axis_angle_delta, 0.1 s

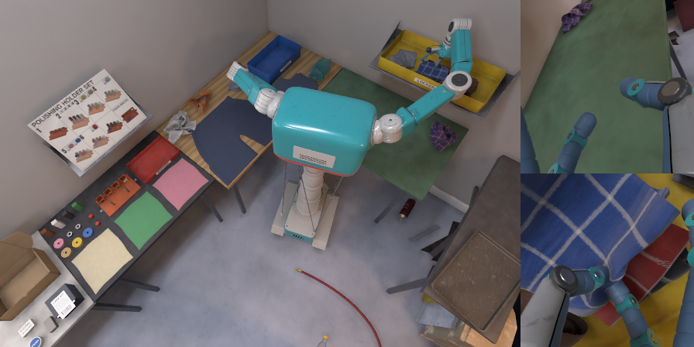R 551 -444 1241, 0 -1 -100, 94 -34 0, 0, tips 0 -6 122, 75 0 121, 0 7 122, -76 0 122. L 294 101 982, 5 -95 -32, -99 -10 13, 32, tips 0 23 123, 95 0 109, 0 -23 124, -95 0 110. Base. Camera -792 -85 2350, 40 22 -89, 35 -93 -8

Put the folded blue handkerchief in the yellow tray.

right position: 1.3 -0.5 -0.9; rotation: -0.46 -0.88 0.12 0.1; thumb: 0.0 1.4 -0.9; index: 0.0 0.0 0.0; middle: 0.0 -2.0 -1.3; ring: 0.0 0.0 0.0
left position: 0.0 0.0 0.0; gripper: 3.2; thumb: 0.0 0.0 0.0; index: 0.1 0.0 -0.1; middle: 0.0 0.0 0.0; ring: -0.1 0.0 -0.1
base: 0.0 0.0 0.0
